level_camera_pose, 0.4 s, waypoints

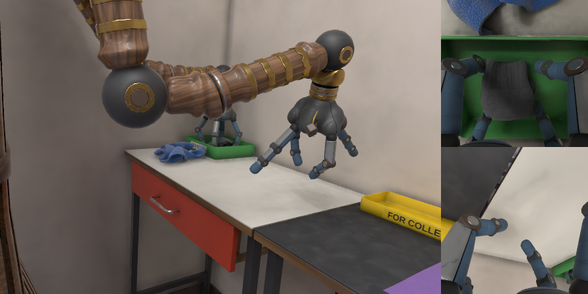R 227 192 814, 0 96 30, -41 -27 87, 42, tips 0 -30 178, 146 0 158, 0 31 179, -146 0 157. L 9 265 1375, 0 100 0, -99 0 17, 104, tips 0 60 179, 60 0 179, 0 -64 179, -59 0 179. Base. Camera 1096, 2 19 98, 100 -8 0
R557548454500596530459473587042t500500500i500500500m500500500r500500500 L502566594500600500401500517104t500500500i500500500m500500500r500500500 B500500500

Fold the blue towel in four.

R557548454500595530459473587042m500501499 L502551594500600500401500517101m500504500
